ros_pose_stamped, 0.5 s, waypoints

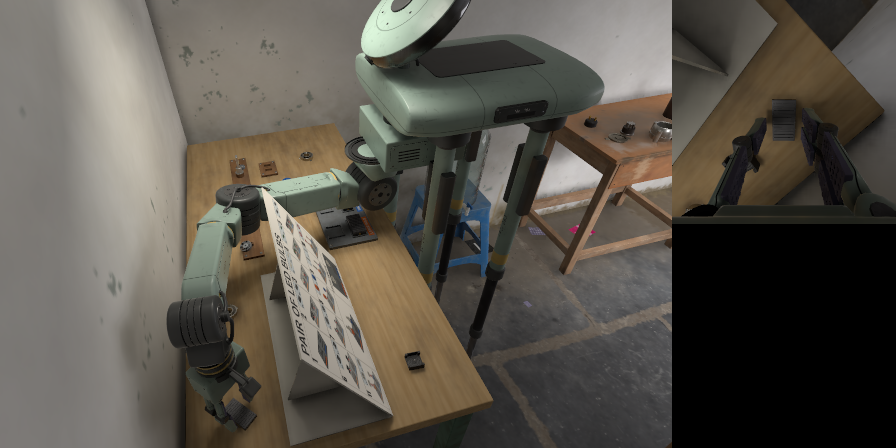R 635 453 914, -4 4 -100, 75 66 0, 45. Base. Camera 531 853 1657, -18 -74 -65, -96 26 -3
pose: {position: {x: 0.6350, y: 0.4534, z: 0.9142}, orientation: {x: -0.411, y: -0.911, z: -0.013, w: 0.026}}
gripper: {position: 0.0447}
base: {forward: 0.0000, left: 0.0000, turn_left: 0.000}

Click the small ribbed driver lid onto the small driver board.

pose: {position: {x: 0.6348, y: 0.4540, z: 0.9009}, orientation: {x: -0.412, y: -0.911, z: -0.013, w: 0.026}}
base: {forward: -0.0002, left: 0.0000, turn_left: 0.000}
